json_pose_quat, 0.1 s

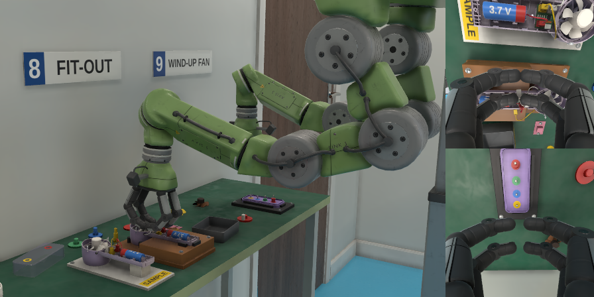R 500 -233 902, 0 0 -100, 0 100 0, 9, tips 18 -12 130, 18 13 130, -18 12 130, -18 -12 131. L 469 240 865, 6 6 -100, 100 5 7, 0, tips 18 7 130, 18 -6 129, -18 -9 131, -18 9 131. Base. Camera -231 1123 1255, 50 -84 -19, -86 -51 2
{"right": {"position": [0.500, -0.233, 0.902], "rotation": [0.000, 0.001, -1.000, 0.001], "gripper": 0.009, "thumb": [0.018, -0.012, 0.130], "index": [0.018, 0.013, 0.130], "middle": [-0.018, 0.012, 0.130], "ring": [-0.018, -0.012, 0.131]}, "left": {"position": [0.469, 0.240, 0.865], "rotation": [0.004, 0.689, 0.723, 0.043], "gripper": 0.000, "thumb": [0.018, 0.007, 0.130], "index": [0.018, -0.006, 0.129], "middle": [-0.018, -0.009, 0.131], "ring": [-0.018, 0.009, 0.131]}, "base": [0.000, 0.000, 0.000]}

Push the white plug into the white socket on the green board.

{"right": {"position": [0.501, -0.233, 0.902], "thumb": [0.018, -0.012, 0.131], "ring": [-0.018, -0.012, 0.130]}, "left": {"position": [0.480, 0.229, 0.860], "rotation": [0.120, 0.696, 0.706, -0.049], "thumb": [0.018, 0.006, 0.129], "index": [0.018, -0.004, 0.129], "middle": [-0.018, -0.005, 0.129], "ring": [-0.018, 0.005, 0.128]}}
